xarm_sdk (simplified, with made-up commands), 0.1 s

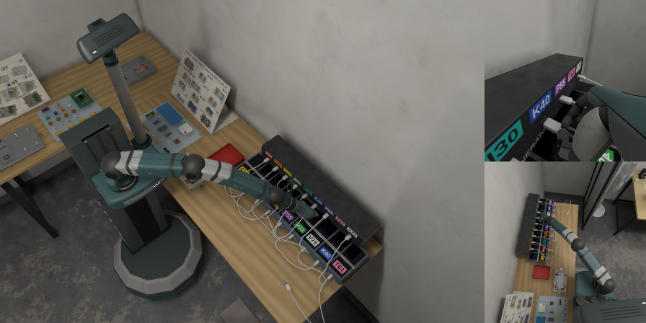R 660 580 115, -3 60 -80, 100 6 1, 0, tips 17 35 106, 19 55 109, 7 43 66. Base. Camera 1127 -161 1703, -45 35 -82, 64 77 -3
arm.set_servo_cartesian([659.8, 579.7, 115.1, 179.5, -36.7, 93.7])
arm.set_gripper_position(0)
arm.move_thumb(17.1, 34.7, 106.4)
arm.move_index(18.6, 54.7, 109.0)
arm.move_middle(6.8, 43.4, 66.2)
base.move(0.0, 0.0, 0.0)

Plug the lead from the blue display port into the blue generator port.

arm.set_servo_cartesian([656.5, 586.3, 115.9, 179.5, -36.7, 94.2])
arm.move_thumb(20.1, 53.4, 95.2)
arm.move_index(23.0, 35.0, 94.8)
arm.move_middle(6.8, 43.4, 63.2)
